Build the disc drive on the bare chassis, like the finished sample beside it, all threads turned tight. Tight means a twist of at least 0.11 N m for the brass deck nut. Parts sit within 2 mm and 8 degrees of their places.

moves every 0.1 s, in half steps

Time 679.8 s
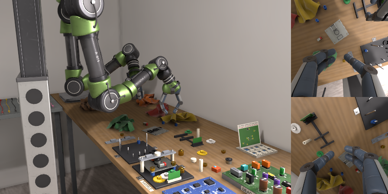C513 R528600598495600498401494489025t500478645i512521646m488521646e454570536 L489584619518598503507502400020t500520646i512482647m488482647e403571628

R538500651501454502500 L505498649500458494500
R538504644501456502500 L506500650499458492500
R534510631501460502500 L505500655499456492500
R533516620503464501500 L507500659499456492500
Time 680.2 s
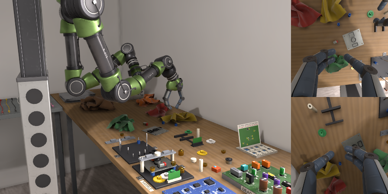C513 R534601621494600496407493465025t500478645i512521646m488521646e465564552 L490584644521598506530500405020t500520646i512482647m488482647e403571627

R527524607503468501500 L506500663501454491500
R524532594501472502500 L506500661501454491500
R521544580501476502500 L504500640501460491500
R518552568501480502500 L502500613503468492500
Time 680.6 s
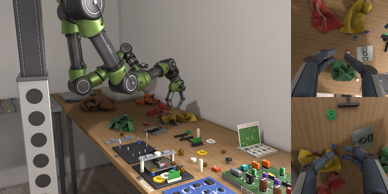C513 R538607638493600495414491450025t500478645i512521646m488521646e472557563 L491584669523597511552497415020t500520646i512482647m488482647e408571630

R514566551502484499500 L501498573504478494500
R510572535502488499500 L501498536503488497500
R505566519
R503550507
